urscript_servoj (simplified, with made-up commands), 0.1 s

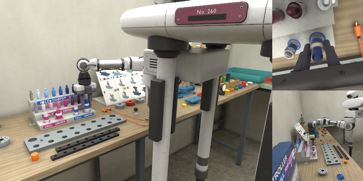R joints 51 99 -86 109 -80 91 -114, 706 36 914, 0 0 -100, -12 -99 0, 29. Torso joints 588. Base. Camera -190 576 1292, 67 -69 -28, -72 -69 0
servoj([0.8902, 1.7263, -1.5007, 1.9098, -1.3983, 1.5866, -1.9954])
rq_move(188)
set_torso([0.588])
set_base([0.000, 0.000, 0.0000])

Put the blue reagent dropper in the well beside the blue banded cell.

servoj([0.8902, 1.7076, -1.5260, 1.9162, -1.4231, 1.5681, -1.9921])
rq_move(197)
